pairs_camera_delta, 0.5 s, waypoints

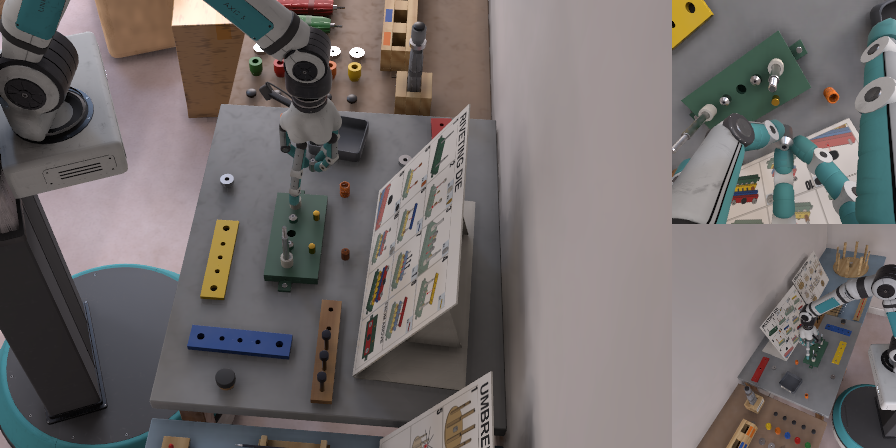R -42 -114 1594, 1 61 79, 100 1 -2, 11, tips 0 -13 146, 98 -32 141, 8 11 146, -8 11 147, -89 -29 145. Base. Camera 1346, 0 -62 -79

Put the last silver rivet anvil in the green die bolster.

position x=-43 y=+72 z=+4 rotation rx=-0.4 ry=+1.7 rz=+3.0 grip=-11 thumb thumb_x=+0 thumb_y=+11 thumb_z=-6 index index_x=+1 index_y=-1 index_z=+0 middle middle_x=-6 middle_y=-7 middle_z=-5 ring ring_x=+5 ring_y=-9 ring_z=-6 little little_x=-1 little_y=-1 little_z=+0 | base forward=+0 left=+0 turn_left=+0.0
